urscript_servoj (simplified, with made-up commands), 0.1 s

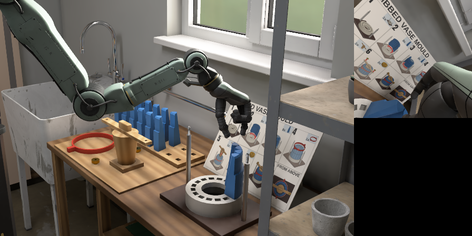R joints 48 24 93 -5 -78 -26, 505 -496 256, -19 -28 -94, 87 -49 -3, 22, tips 19 28 148, 20 85 150, 8 52 89, -14 49 79. Torso joints 771. Camera -701 -1155 814, 75 56 -35, 59 -80 0
servoj([0.8302, 0.4276, 1.6155, -0.0788, -1.3573, -0.4531])
rq_move(207)
set_thumb([0.019, 0.028, 0.148])
set_index([0.020, 0.085, 0.150])
set_middle([0.008, 0.052, 0.089])
set_ring([-0.014, 0.049, 0.079])
set_torso([0.771])

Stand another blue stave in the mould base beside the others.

servoj([0.8132, 0.4081, 1.6514, -0.0377, -1.3922, -0.4280])
rq_move(208)
set_thumb([0.020, 0.028, 0.148])
set_middle([0.008, 0.052, 0.090])
